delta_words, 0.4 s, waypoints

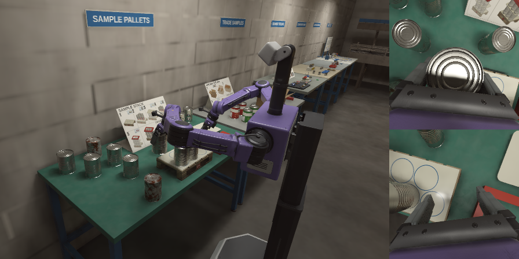R 85 693 1442, -45 89 9, 21 0 98, 94. L -161 653 1248, -37 90 24, 55 0 83, 89. Base. Camera 847, 3 42 91, 100 -6 0

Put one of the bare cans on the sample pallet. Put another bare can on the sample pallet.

R right 1 tipaway 0 L right 63 down 19 away 62 cw 5 close 10
